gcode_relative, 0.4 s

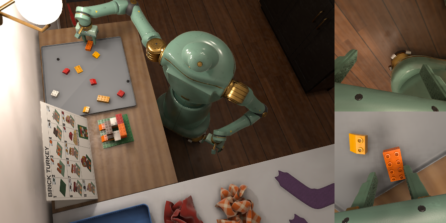R 230 -638 857, 1 1 -100, 34 -94 0, 46. L 285 292 495, 1 0 -100, -1 -100 0, 110. Base. Camera 962 141 2122, -41 -12 -90, -48 87 11

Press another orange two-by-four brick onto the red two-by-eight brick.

T1 G91 G1 X2.9 Y-8.0 Z-16.1
